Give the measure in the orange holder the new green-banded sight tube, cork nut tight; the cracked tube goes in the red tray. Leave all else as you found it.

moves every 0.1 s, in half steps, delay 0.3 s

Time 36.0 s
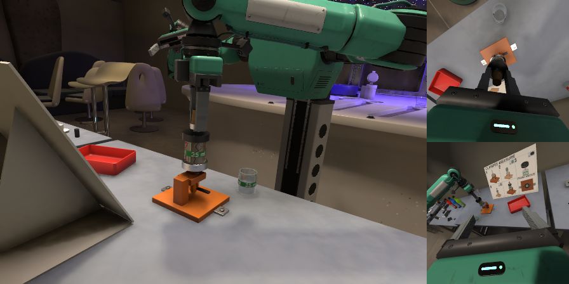C516 R461488482486535407407528524110e453506617 L492528376500600500527500404028e586482382

L502498500500498500495
hold
L502498500500500500500
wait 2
L502498500500456500500
L504498499500410498500
L504498498500388498500
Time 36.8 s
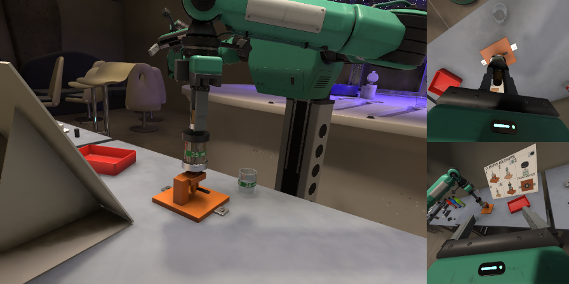C516 R461488482486535407407528524110e453506617 L492528376500600500527500404025e586482382

L504498498500386498500
L504498498500386500500
L504498498500388498500
L506498497500386498500
L506498497498386498500
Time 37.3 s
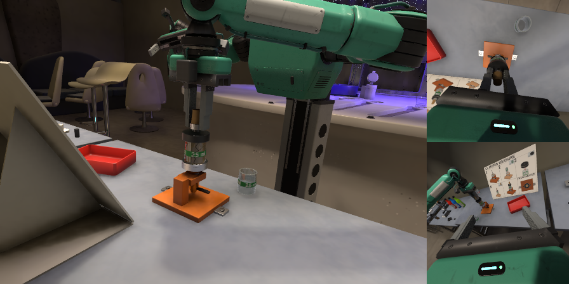C516 R461488482486535407407528524110e453506617 L491528377500600500588500453025e586483382

L508498497498386498500
L508498497500386498500
L508498497500386498500
L508498497499386496500
L510498499499386496500
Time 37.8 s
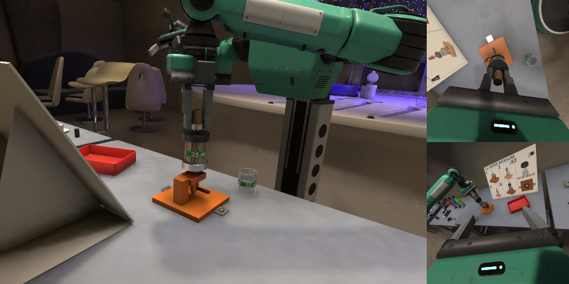C516 R461488482486535407407528524110e453505617 L491528376499600500587501550025e586485382

L510498499500386498500
L510498499500386498500
L510498499502386498500
L510498501501386496500
L510498501501386496500
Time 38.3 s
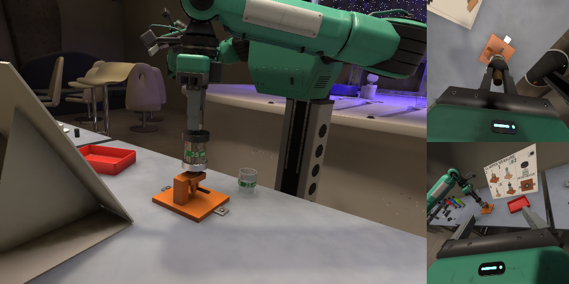C516 R460488482486535407407528524110e453505617 L491528376499600500504500600025e586486382

L510498501501386496500
L510498503501386496500
L510498503500386498500
L508498503499388496500
L508498503501388496500
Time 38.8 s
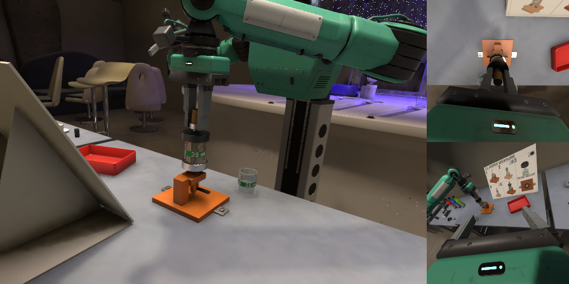C516 R461488482486535407407528524110e453505617 L491528376499600500423499564025e585488383

L508498503502386498500
L508498503502386498500
L508498503502386498500
L506498503502386498500
L506498503502392498500
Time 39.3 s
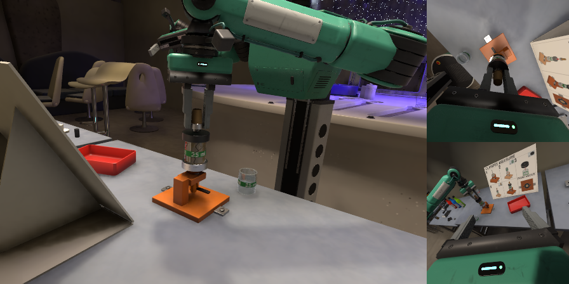C516 R461488482486535407407528524110e453505617 L491528376499600499408499460025e585491383

L506500501502420498500
L506500501502452498510
L506500501502478498507
hold
hold
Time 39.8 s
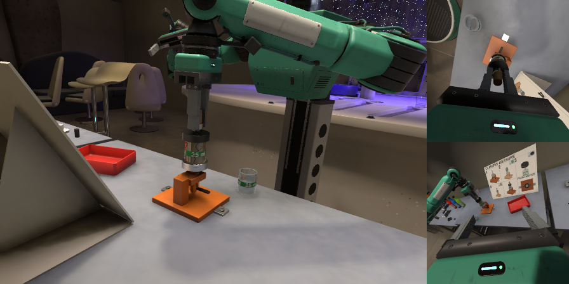C516 R461488482486535407407528524110e453505617 L491528376499600499469499405025e585493384

L500498502500508500500
L500498502500544500500
L502498502500586502500
L502498502500608502500
L502496500500612502500
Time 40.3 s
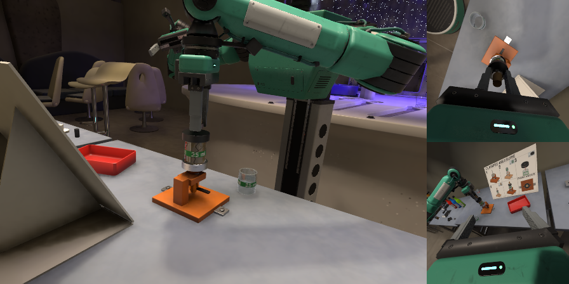C516 R461488482486535407407528524110e453506617 L492528376500600500470500404032e584493384

L502496500500612500500
L502498500500612500500
L502498502500612502500
L502498502500612502500
L502498502500612502500
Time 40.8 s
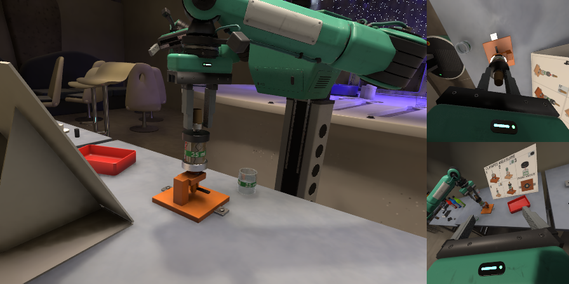C516 R461488482486535407407528524110e453506617 L492528376500600500408500461032e585490383

L502498500500612502500
L502498500500612502500
L502498500500612502500
L502498502500612502500
L502498502500612502500
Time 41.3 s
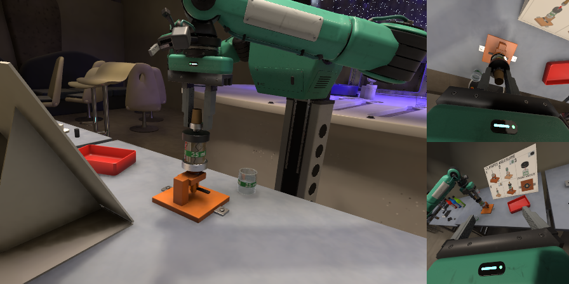C516 R461488482486535407407528524110e453506617 L492528376500600500418500557032e585488383

L502498502500612500500
L502498502500612500500
L502498502500612502500
L502498500500612502500
L502498500500612502500
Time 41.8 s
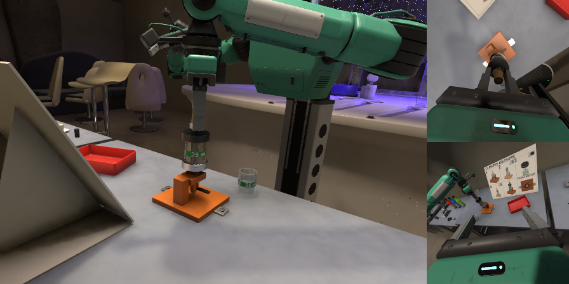C516 R461488482486535407407528524110e453506617 L492528376500600500514500599032e586486382

L502498502500612502500
L502498502500612502500
L502498502500612500500
L502498500500612500500
L502498502500612502500
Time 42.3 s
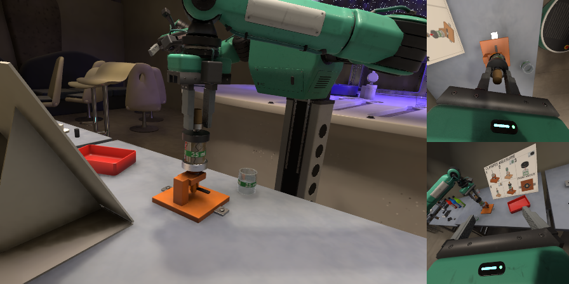C516 R461488482486535407407528524110e453506617 L492528376500600500592501540032e586484382

L502500502500612502500
L502500502500614500500
L502498500500612500500
L502496500500606502500
L502498500500568502500
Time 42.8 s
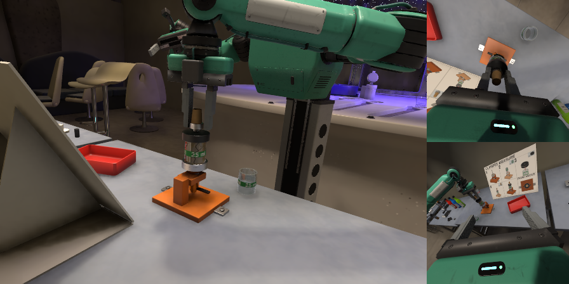C516 R461488482486535407407528524110e453506617 L492528376500600500583500444032e586483382

L502498502500526500500
hold
L502498502500500500486
hold
hold
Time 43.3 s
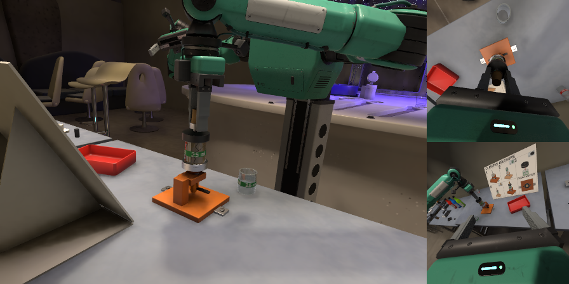C516 R461488482486535407407528524110e453506617 L492528376500600500536500407032e586482382

hold
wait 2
L502498500500456500490
L502498500500412498500
L504498498500392498500
L504498498500390498500
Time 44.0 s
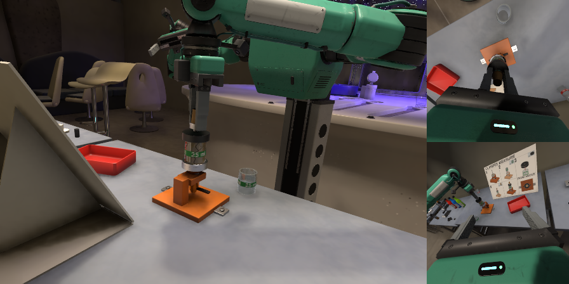C516 R461488482486535407407528524110e453506617 L492528376500600500538500408025e586482382

L504498498498390498500
L506498497498388498500
L506498497500388498500
L506498497500390498500
L508498497499390496500
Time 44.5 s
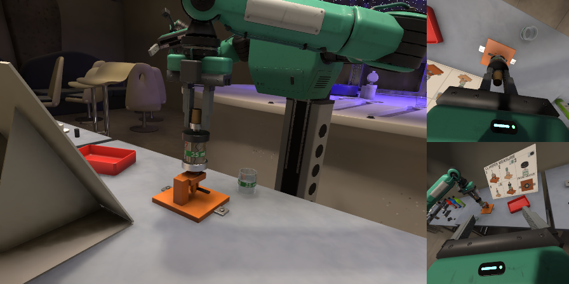C516 R461488482486535407407528524110e453506617 L491528377500600500595501468025e586483382

L508498497499388496500
L508498497499388496500
L510498497499388496500
L510498497499390496500
L510498499501388496500
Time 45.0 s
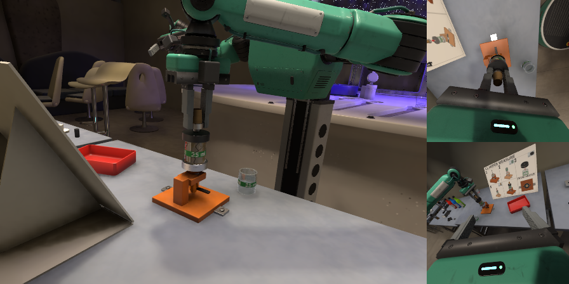C516 R461488482486535407407528524110e453505617 L491528376499600500573501569025e586485382

L510498499502388498500
L510498501502390498500
L512498500501390496500
L510498501501390496500
L510498503502390498500
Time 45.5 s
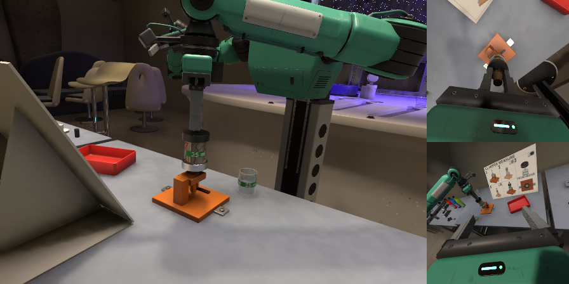C516 R461488482486535407407528524110e453505617 L491528376499600499483500599025e586487382

L510496503502390498500
L510496503502390498500
L510494503502388498500
L508494503501390496500
L508492503501390496500
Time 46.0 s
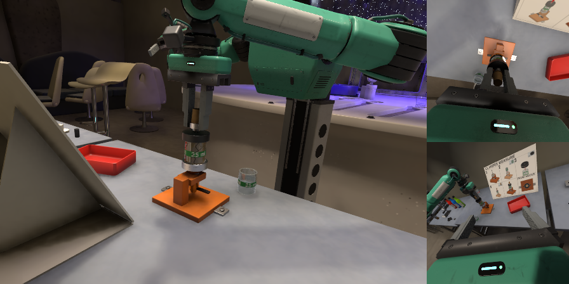C516 R461488482486535407407528524110e453505617 L491528376499600499409499541025e585489383

L508492503502390498500
L506490503502390498500
L506494503502390498500
L504496503502396498500
L502500502500434498500
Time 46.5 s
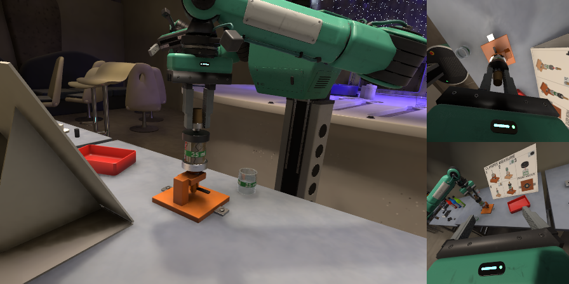C516 R461488482486535407407528524110e453505617 L491528376499600499411499455025e585490383

hold
L500500500500496500500
hold
hold
hold
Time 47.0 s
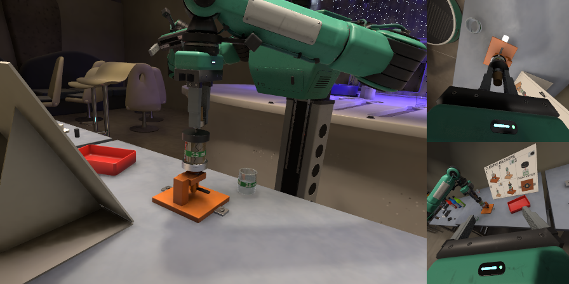C516 R461488482486535407407528524110e453505617 L492527376500600500460500408025e584492384

hold
L504492501
L504486501
L502478502
L504474499500502500500
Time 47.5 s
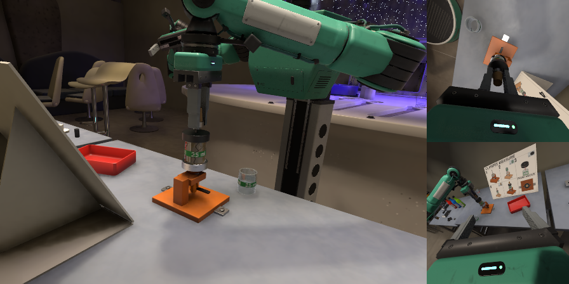C516 R461488482486535407407528524110e453506617 L492527376500600500460500408025e584492384

L519482490500510500500
L535496477500520500500
L552518465500528502500
L559538460500532502500
L561552460500534500500
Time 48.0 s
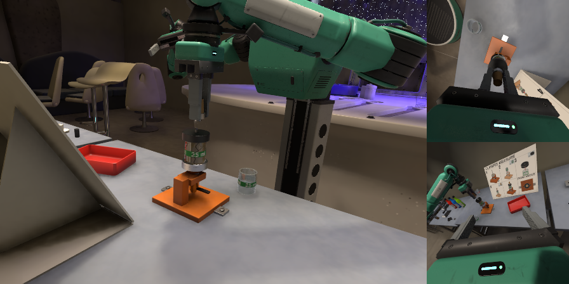C516 R461488482486535407407528524110e453506617 L494523374500600500456500410025e587490382

L558556462500536500500
L554560463500536500500
L552562465498534500500
L549566470498534500500
L545570472500536500500
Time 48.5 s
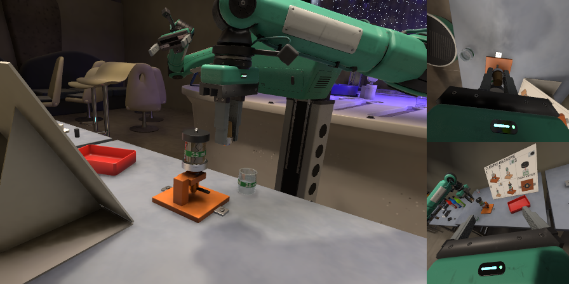C516 R461488482486535407407528524110e453506617 L506533365500600500433500425025e599493380

L537574475500534500500
L530576480498532500500
L521568489498528500500
L511552495500522500500
L504536499500514500500
